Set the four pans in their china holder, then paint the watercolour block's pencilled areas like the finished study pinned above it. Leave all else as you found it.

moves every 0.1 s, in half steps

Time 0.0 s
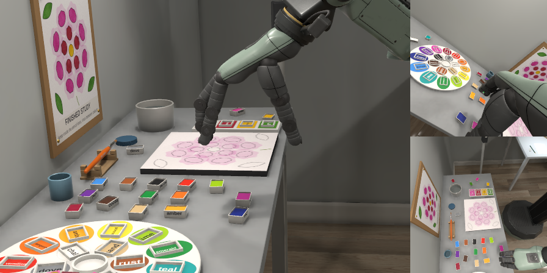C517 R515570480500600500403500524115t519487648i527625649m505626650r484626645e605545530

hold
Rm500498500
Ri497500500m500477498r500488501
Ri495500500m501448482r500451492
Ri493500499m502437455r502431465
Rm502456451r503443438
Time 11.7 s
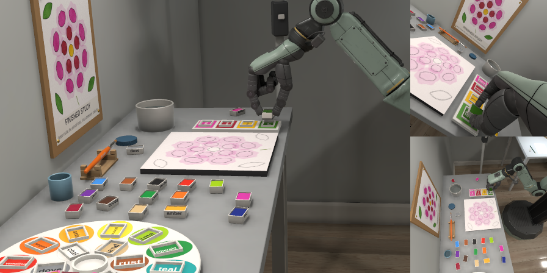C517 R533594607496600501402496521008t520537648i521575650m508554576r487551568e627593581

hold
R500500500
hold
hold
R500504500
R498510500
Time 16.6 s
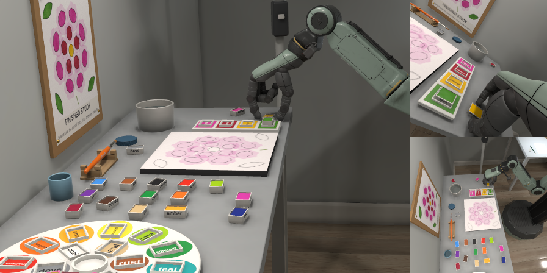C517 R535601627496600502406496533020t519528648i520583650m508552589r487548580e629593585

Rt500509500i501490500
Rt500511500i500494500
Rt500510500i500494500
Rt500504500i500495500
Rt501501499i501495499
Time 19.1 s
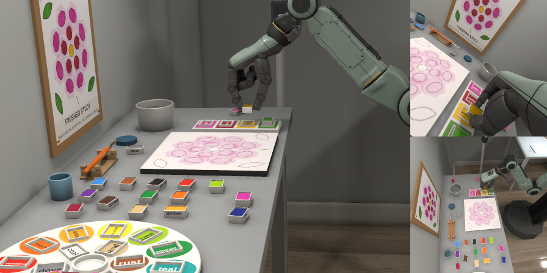C517 R521591611497600501403497522009t520536649i521574650m508554576r486552567e616589585

R492530490500498502500
R500518500
hold
hold
R500500500
R500504500
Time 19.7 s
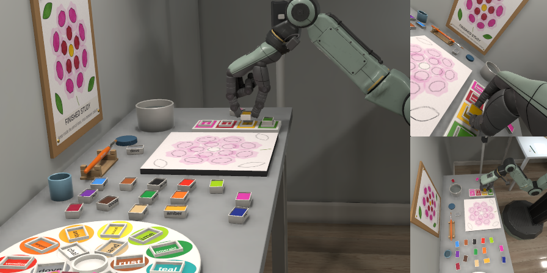C517 R521594610496600501403496522009t520536649i521574650m508554576r486552567e618590584

R500508502
R500510502
R500510500
R500508500
R500508500
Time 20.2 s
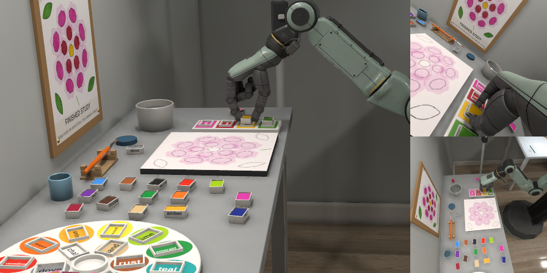C517 R520597610496600501403496522009t520536649i521574650m508554576r486552567e619590583

R500508500
R500508500
hold
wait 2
Rt500506498i501494498
R500500500t500501500i500499500
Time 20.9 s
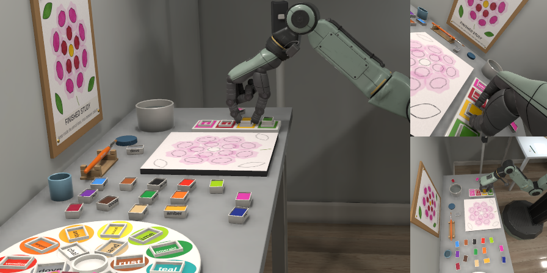C517 R520598610496600501403496522009t520536648i521574650m508554576r486552567e620590583

Rt500499500i500501500
hold
Rt500499500i500501500
Rt500499500
Rt500496500i499504500
Rt500495500
Rt501495500
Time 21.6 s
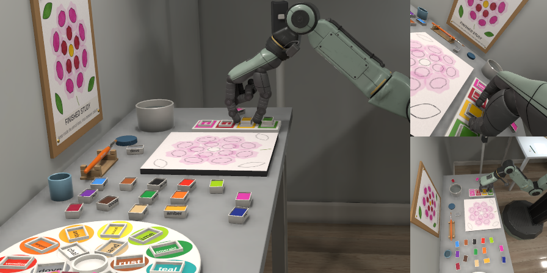C517 R520598610496600501403496522017t519531649i520580651m508554576r486552567e620590583

hold
R500492500t501496500i500502500m500500502r500499502
R500472504t500494500i499505499m500501505r500499506
R499458520500508500500t500497500m500499505r501497508
R499462552500522500500t500501500m500499508r501498508
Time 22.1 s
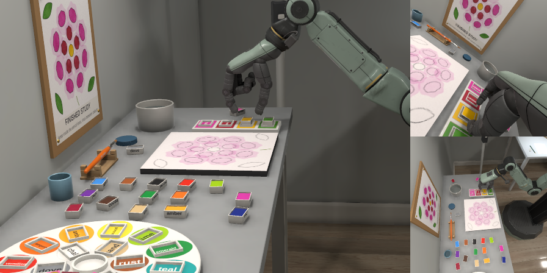C517 R520591614496600501404495527025t520525649i520584650m508553581r486549574e617589585

R498476580500534500500t500502500i500501500m500499507r500499506
R497486598500542500500m500501504r500500504
R497490602500546500500t499501500m500500503
R495490604502546500500
R497494592502540500500m500500502
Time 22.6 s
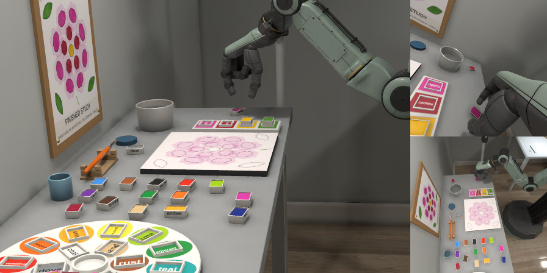C517 R519588640497600502422496562022t519527649i520585650m508552588r487548579e609585592

R497504568502528500500m500500502
R498510542502514500500
R499508518502506500500
hold
hold
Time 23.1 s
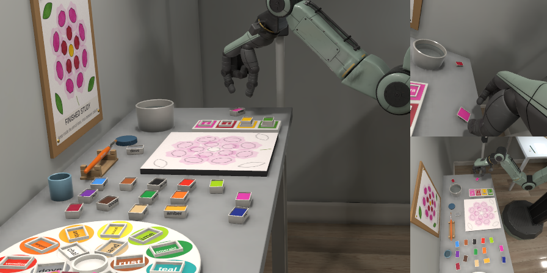C517 R519589648497600503429496570022t519528649i520585650m508552590r487548579e607583595

hold
R496516498
R494532496
R492544494
R492546494
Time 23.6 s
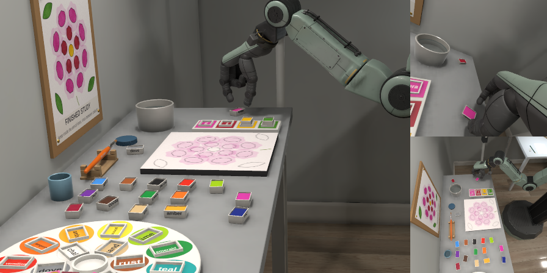C517 R518597647497600503428496570022t519528649i520585650m508552590r487548579e609584594

R494538494
R496526496
R498514498
R500504500
hold
Rt500501500i500499500
Rt500505500i500495500
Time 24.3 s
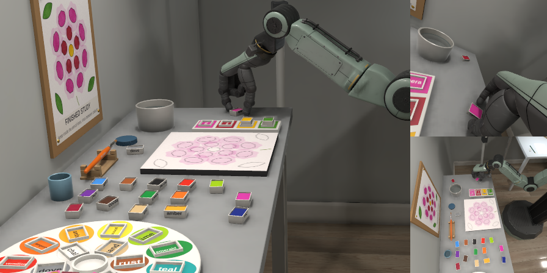C517 R517601647497600503428496570022t519528648i520585650m508552590r487548579e611585592

Rt500508500i501492500
Rt500511500i501490500
Rt500504500i500495500
Rt501504499i501496499m500500499r500500499
Rt501507498i501493498m500499496r500500497
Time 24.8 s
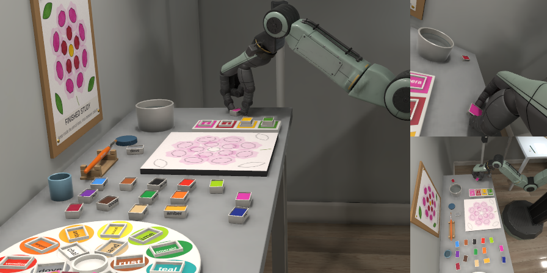C517 R517601647497600503428496570010t519535649i521576650m508553589r487548579e611585592

R500502500t501510497i501491497r500500496
R500498500t501509498i501492498m500500496
R500482500i501492498m500500496r500500497
R500464500m500500496r500500497
R500452500m500500496r500500497
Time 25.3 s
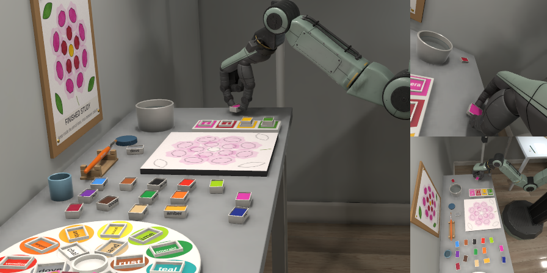C517 R517598647497600503428496570008t519536648i521575650m508552583r487549574e610585593

R500452500m500500496r500501497
R500470500
Rm500500497r500501497
R498498500
Rm500501498r500501498
